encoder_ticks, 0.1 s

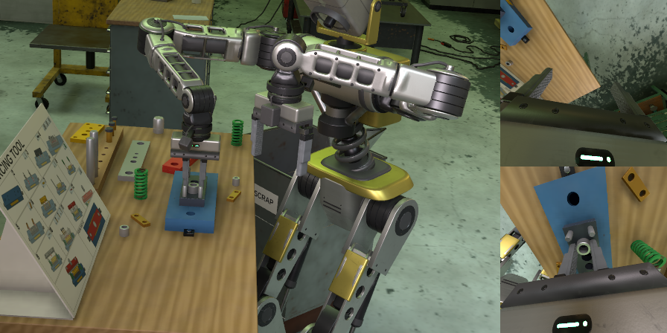R joints 96 40 -107 117 -92 76 31, 372 -132 71, 0 0 -100, 73 -69 0, 25. L joints 114 43 -97 96 -71 98 -127, 446 195 265, 0 0 -100, 0 100 0, 110. Torso joints 378. Base. Camera 1494 1148 833, -66 -65 -38, -72 69 7
3139,2503,826,3384,996,2912,2396,25,3350,2538,949,3139,1239,3166,607,110,378,0,0,2048

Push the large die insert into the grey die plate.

3131,2502,821,3380,988,2904,2394,15,3350,2537,949,3137,1239,3167,605,110,378,0,0,2048
